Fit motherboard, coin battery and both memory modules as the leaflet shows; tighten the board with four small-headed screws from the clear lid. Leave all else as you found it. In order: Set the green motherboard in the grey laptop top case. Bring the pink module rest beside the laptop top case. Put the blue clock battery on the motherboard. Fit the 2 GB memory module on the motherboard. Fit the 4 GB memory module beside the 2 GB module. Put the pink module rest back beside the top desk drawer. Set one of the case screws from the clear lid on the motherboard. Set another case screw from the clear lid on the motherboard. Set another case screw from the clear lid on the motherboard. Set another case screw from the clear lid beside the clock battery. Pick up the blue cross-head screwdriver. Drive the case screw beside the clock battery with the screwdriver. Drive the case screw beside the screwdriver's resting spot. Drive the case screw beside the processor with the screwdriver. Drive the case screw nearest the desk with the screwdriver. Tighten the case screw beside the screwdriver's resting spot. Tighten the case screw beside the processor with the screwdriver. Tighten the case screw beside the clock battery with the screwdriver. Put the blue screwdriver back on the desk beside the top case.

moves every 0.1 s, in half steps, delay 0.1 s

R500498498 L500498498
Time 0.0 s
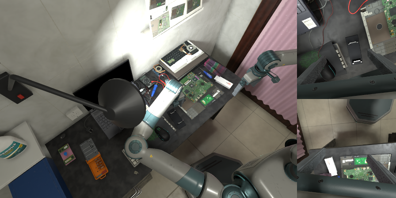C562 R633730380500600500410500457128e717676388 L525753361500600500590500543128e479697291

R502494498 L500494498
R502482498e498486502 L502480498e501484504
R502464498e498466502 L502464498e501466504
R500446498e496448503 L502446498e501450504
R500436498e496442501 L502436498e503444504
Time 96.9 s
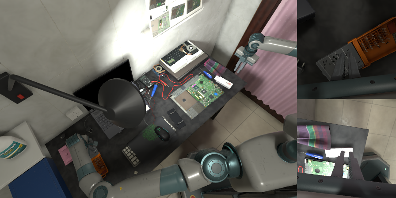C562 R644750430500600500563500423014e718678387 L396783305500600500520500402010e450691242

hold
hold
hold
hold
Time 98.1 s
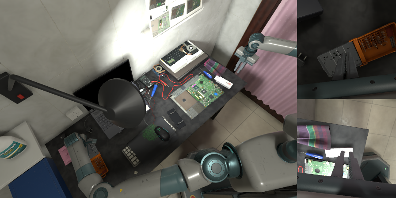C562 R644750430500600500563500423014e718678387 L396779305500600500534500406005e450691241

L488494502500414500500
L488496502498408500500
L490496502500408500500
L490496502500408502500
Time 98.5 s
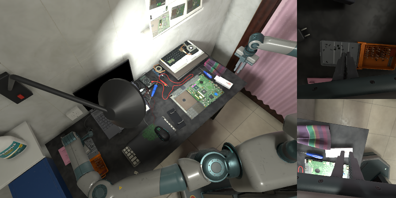C562 R644750430500600500563500423014e718678387 L394778305500600500577500436005e449689243

L488496500500408502500
L488496500500408500500
L488498500500414500500
L492506501500428500500
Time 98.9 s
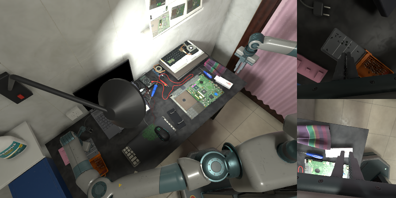C562 R644750430500600500563500423014e718678387 L391778306500600500599500488005e449688246

L494516501500446500500
L498522498500468500500
L500522498
L502516498
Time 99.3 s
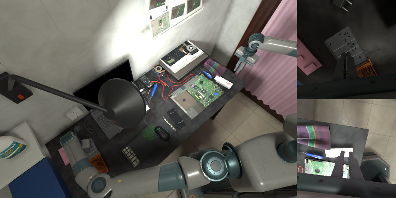C562 R644750430500600500563500423014e718678387 L390781306500600500598500519005e448687249

L504508497500500502506
hold
hold
L502498500500500500500
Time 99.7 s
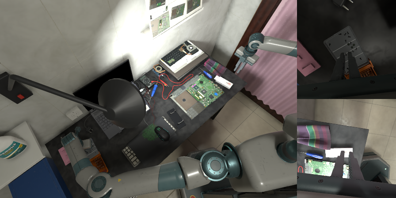C562 R644750430500600500563500423014e718678387 L390783306499600500598501520011e448687249

hold
hold
L502496498
hold
hold
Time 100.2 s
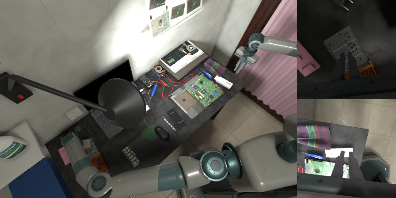C562 R644750430500600500563500423014e718678387 L390783306500600500598500520011e448687250

L502490498
L502482500500500500508
L501470506
L500462512500500500516
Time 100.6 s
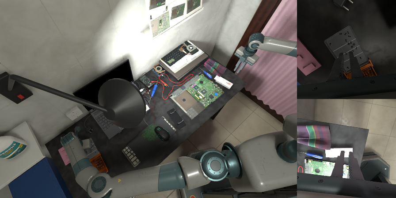C562 R644750430500600500563500423014e718678387 L390782306500600500598500520019e448687249

L499462516
L499468516
L500480512
hold
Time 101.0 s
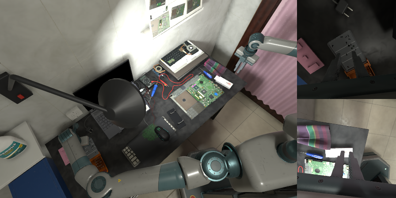C562 R644750430500600500563500423014e718678387 L389776309500600500598500520034e448687250

L502494500
hold
hold
L502498500507498503500
L502498500515496506493
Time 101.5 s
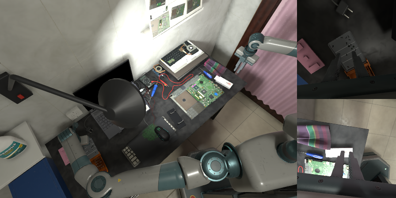C562 R644750430500600500563500423014e718678387 L389775309500600500598500520034e448687250

L502498498528494509500
L502498498541492513494
L501496496550488518500e537538386
L502494498554488517494
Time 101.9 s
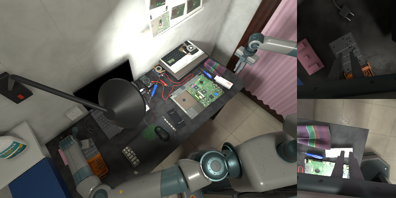C562 R644750430500600500563500423014e718678387 L389776309493598518597503524021e450689240

L504494497558488516500
R502500500 L504494497558488516494
L504496497555490515500e560572413
L502498498551492512500
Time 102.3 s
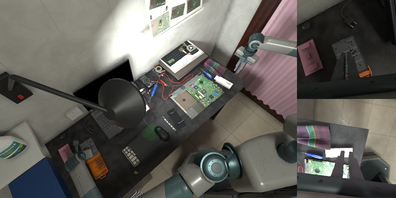C562 R644750430500600500563500423014e718678387 L389775309480585548594503533007e459697219

L502510498538494508500
L502518498525496506500
L504522497513498504500
L504518497
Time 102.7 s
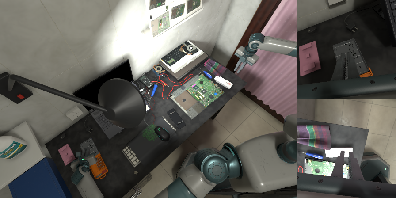C562 R644750430500600500563500423014e717678387 L389777309475572565593500536007e468709210

hold
L502502498
hold
hold
hold
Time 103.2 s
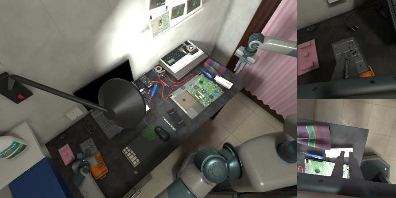C562 R644750430500600500563500423014e717678387 L389779308474571565593500537007e469712209

L502500500
L502504500502500500500
L500506500
L500508498
hold
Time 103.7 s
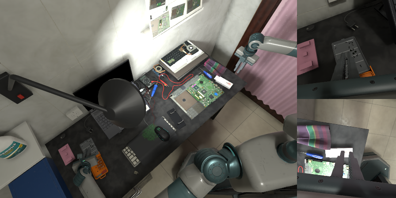C562 R644750430500600500563500423014e717678387 L389781309474571566593500537007e469713210

hold
hold
hold
L502498498500500500497
hold
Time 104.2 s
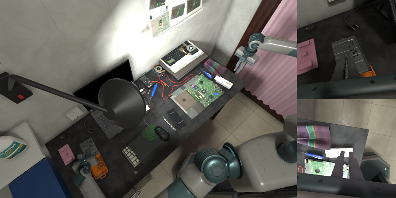C562 R644750430500600500563500423014e717678387 L389781308474570566593500537007e469714210

hold
hold
hold
L502498500500500500508
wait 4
L502492500
L504484499
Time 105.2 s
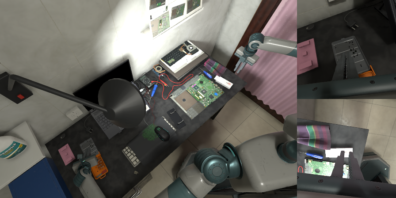C562 R644750430500600500563500423014e717678387 L389781308474571566593500537004e469714210

L510470498
L521456494
L545442490
L571432486e532470448
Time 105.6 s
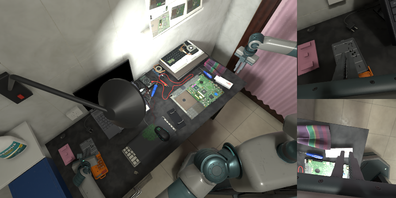C562 R644750430500600500563500423014e717678387 L390777308474571566593500537004e470711208

L591426484
L603426486500502500500
L613436497498510498500e538464449
L620450512494518499500e526470465
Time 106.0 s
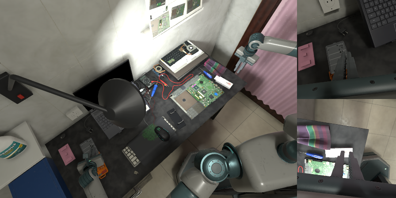C562 R644750430500600500563500423014e717678387 L404765306474571565593500537004e477704197

L625466531491530497500e506476489
L627480543489538496500e489476506
R495500497498500502500 L631488553489544496500e477478518
R488500492497500505500 L633492556489546496500e470480525
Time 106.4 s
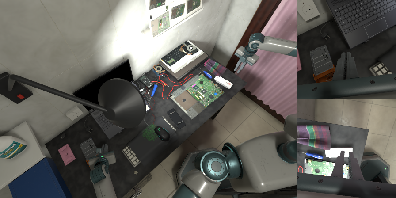C562 R644750430500600500563500423014e717678387 L426758310484574565597501523004e479699193

R475502486495500507500 L636492558491548495500e465484532
R466504481492500512500 L636492558495548495500e464490537
R458506479490500514500 L633490556497548494500e461494543
R456506477488500514500 L633490556499548494500e458498550
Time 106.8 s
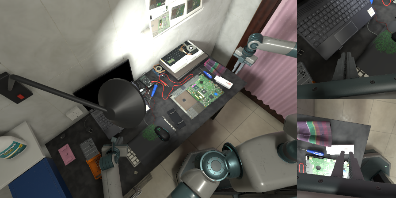C562 R640751429496600497563500423014e716679388 L450757320504578562600500494004e474696198

R453506476488500514500 L633488556501548494500e455500556
R451504476488500514500 L633488556505548493500e454496561
R451504476489500516500 L633488554507548493500e453496567
R453504476489500516500 L633488554511546492500e454498573
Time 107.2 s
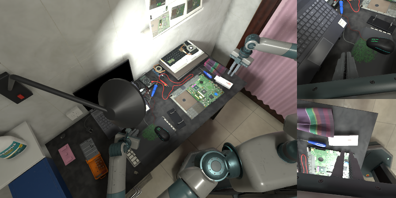C562 R632752425488599490563500423014e714682389 L473756331524578558594497465004e466695207

R454506478489500516500 L631486555513546492500e453498579
R454504478488500514500 L633486554515544491500e452494587
R453504476488500514500 L631486555517542491500e452486600
R453504476488500514500 L629486557517540491500e452482608
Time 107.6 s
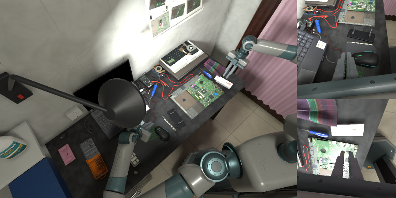C562 R623753421479596482563500423014e711686390 L497754341544572553580496440004e458694221

R453502476489500516500 L624486560515532493500
R453504476489500516500 L619488565513524494500
R453504476489500516500 L614492572
R454504478488502514500 L611496576
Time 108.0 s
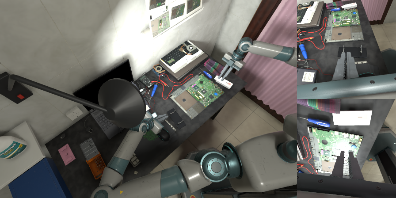C562 R614754417470592475564500423014e708690391 L519752352558566549565499424004e450690242

R454504478488500514500 L609496579
R453504476488500514500 L607496579
R453502476489500516500 L609496579
R453502476489500516500 L609494579
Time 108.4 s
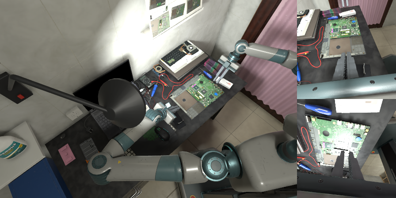C562 R605755413463587469563499423014e705695392 L538752366559565548563499423004e446683272

R453502476489500516500 L609494581
R453502476488500514500e478526502 L607494581
R455502475490502514500e476522504 L608496583
R457502475492500512500 L605496581
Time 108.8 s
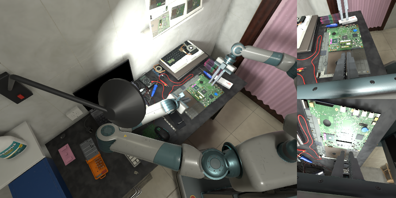C562 R596756409455581462564500423014e701700392 L558752380560565548563499422004e451683302

R459500473 L603496580
R463498472497500505500 L596496575
R469498473 L577496560
R476498478 L554496541
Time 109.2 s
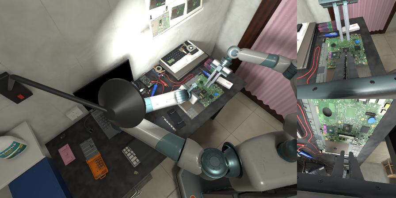C562 R588756404451577459564500423014e697703392 L576752395560564548563499422004e462687326

L528496522
hold
R499498496
hold
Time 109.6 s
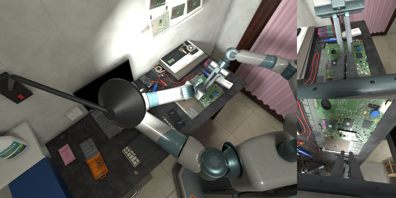C562 R585756402450577459563500423014e696704393 L583751400559564548564499423004e467689333

hold
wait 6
R500496498
R497494496
R495494495
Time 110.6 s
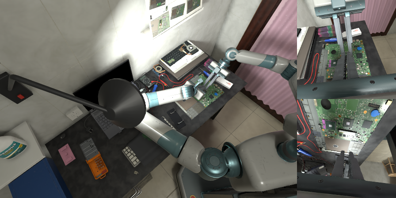C562 R585756401450576459563500423014e696704393 L583751400559564549564499423004e467690333

R495494495
hold
hold
hold
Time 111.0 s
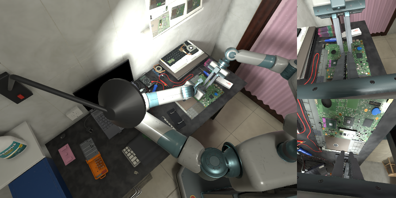C562 R584756401450577459563500423014e695703393 L583751400559564549564499423004e467690333

hold
hold
R499498496
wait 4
R500498498502500500500
hold
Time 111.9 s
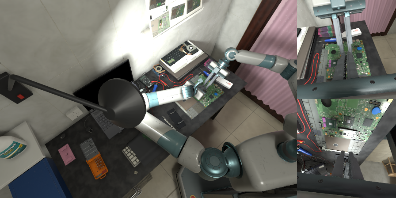C562 R584756401450577459563500423014e695703393 L583751400559564549564499423004e467690333

hold
hold
R502498500
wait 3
R500498498498500500497
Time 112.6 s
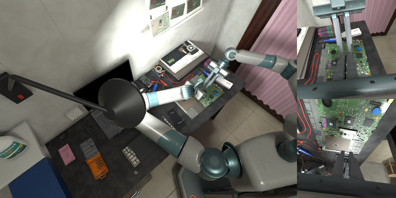C562 R584755401450577460563500423014e695703393 L583751400559564549564499423004e467690333

hold
R502498498500500500497
hold
R502498500500500500497
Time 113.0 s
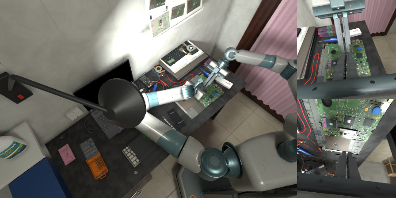C562 R584755401450577459563500423005e695703393 L583751400559564549564499423004e467690333

hold
L502498498500500500508
hold
hold
R502498498502502500507
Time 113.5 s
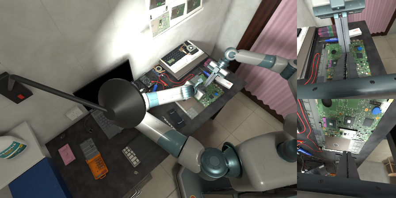C562 R584755401450576459564500423001e695703393 L583751400559564549564500423005e467690333

hold
hold
hold
L502498498500500500510
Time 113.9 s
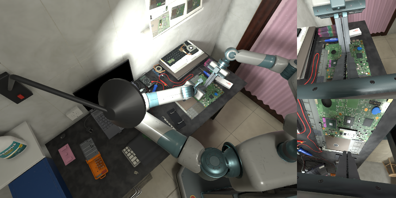C562 R584755401450577460563500422002e695703393 L583751400559564549564500423005e467690333

L502498498500500500509
hold
hold
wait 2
R502500498493500509500
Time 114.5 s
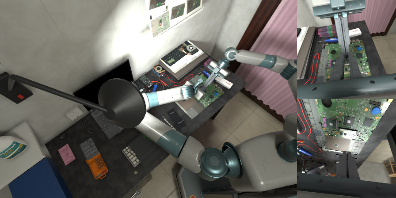C562 R584755401450577460563500422002e695703393 L583751400559564549564499423014e467690333

R502502498487500517500
R502504500480500524500
R502502500476500528500e509556482
R500502498475500533500
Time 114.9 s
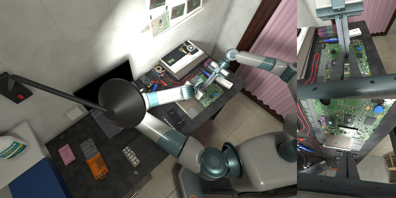C562 R584756401443568453563500422002e697708391 L583751400559564549564499423014e467690333

R499500496474500535500
R497500494474500535500
R495498495473500533500
R495496495478500528500
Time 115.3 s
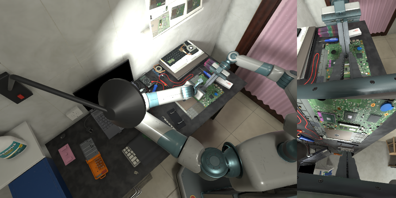C562 R583756401431546444563500423002e698720387 L583751400559564549564499423014e467690333

R495496495483500521500
R497496496490500514500
R499498496
hold
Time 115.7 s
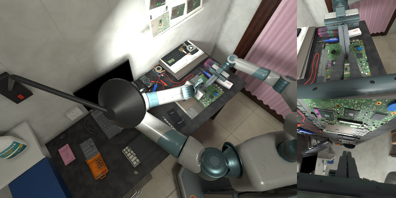C562 R583756400427531440563500423002e696728384 L583751400559564549564499423014e467690333

hold
hold
R501498496
hold
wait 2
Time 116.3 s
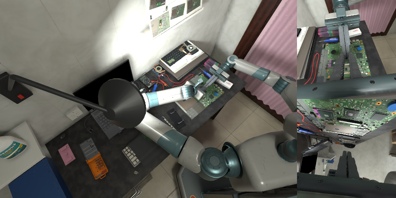C562 R583756400426531440563500423002e696729384 L583751400559564549564499423014e467690333

R500498498 L502498498500500500496
hold
hold
L502498498500500502497
hold
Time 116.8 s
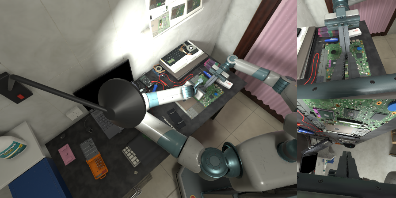C562 R582756400426531440563500423002e696729384 L583751400559564549564499423004e467690333

L502500498500502500497
hold
hold
L502498498500500500505
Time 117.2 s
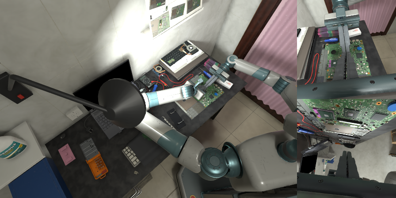C562 R582756400426531440563500423002e696729384 L583751400560564548563500422004e467689333

hold
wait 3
R502498498500500500512
hold
hold
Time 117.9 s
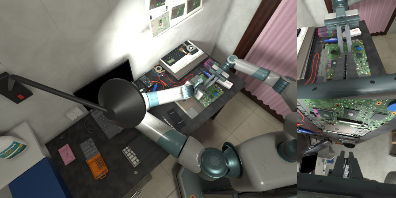C562 R582756400426531440563500423014e696729384 L583751400560564548563500422004e467689333

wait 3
R504502501
R511506506e499494504
R523510516503500495500 L502500500498498502500
R537512528510500488500 L503504504497498505500
R556508543520500476500 L508512513488498512500
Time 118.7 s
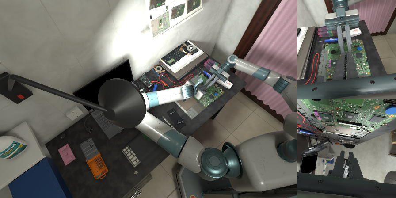C562 R584757401427532440563500423014e697728384 L583751400559564548563500423004e468689334

R572500555528500465500 L514522524477496522500
R584492563535500457500e517446517 L521532537467494534500e594418600
R588488566539500453500e528398524 L524538545461492543500
R591488568540500450500e526386524 L522540547457492548500
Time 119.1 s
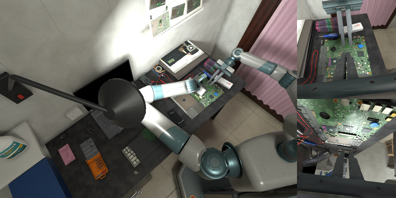C562 R596758410435553446563500423014e701719387 L585755404551576541565498424004e476682344

R593482571540502450500e522382523 L522538547456492548500
R593484569540500450500e511408514 L522536545457490548500
R593482571538500451500e502418512 L522536543459490548500
R593480571540500450500e498424511 L520538535466490540500
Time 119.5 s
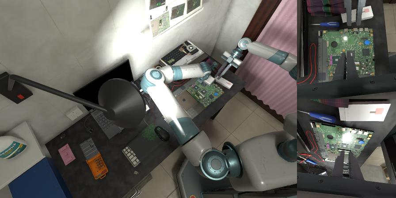C562 R612756423455581464563500422014e706700390 L589763414524595519570497428004e502670363

R593478571540500450500e497428507 L517540528473492533500
R589476568539500453500e491434508 L509540515483496521500
R582476563535500455500e489444506 L503534508492498512500
R565480550528500465500e490458504 L498522500
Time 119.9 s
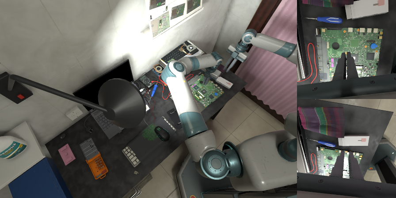C562 R629753437482597486563500422014e707686391 L593770420502600501573499432004e526672373

R545484535522498474500
R523490518
R509496507505500493500
R502498500
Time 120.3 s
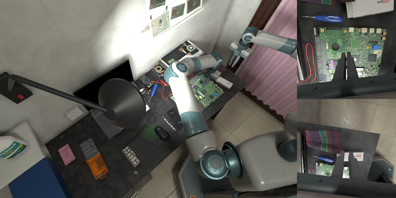C562 R639750444499600500563501423014e707680392 L592773420500600500574500432004e528674373

hold
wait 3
R497498496
R495498497 L497498496
hold
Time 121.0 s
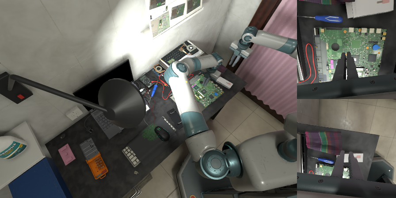C562 R639750444500600500563500422014e707679392 L593773420500600500574500432004e528674373

hold
L498498498
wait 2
L500506498
L500512498
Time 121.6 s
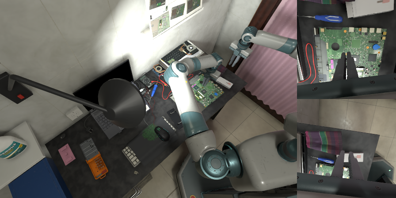C562 R639750444500600500563500422014e706680392 L592773420500600500574500432004e528674373

L497524496
L497528496
L497528496
L500520498
